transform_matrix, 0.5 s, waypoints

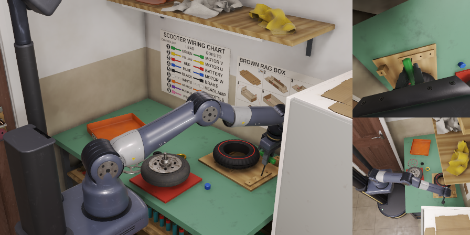R 701 -180 101, 4 22 -97, -100 3 -3, 15. Base. Camera -595 -1011 1060, 62 64 -45, 72 -70 -1
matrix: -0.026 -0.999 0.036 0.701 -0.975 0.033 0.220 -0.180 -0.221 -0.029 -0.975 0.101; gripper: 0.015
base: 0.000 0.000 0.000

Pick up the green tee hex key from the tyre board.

matrix: -0.029 -0.999 0.017 0.703 -0.997 0.030 0.065 -0.167 -0.066 -0.015 -0.998 0.125; gripper: 0.000
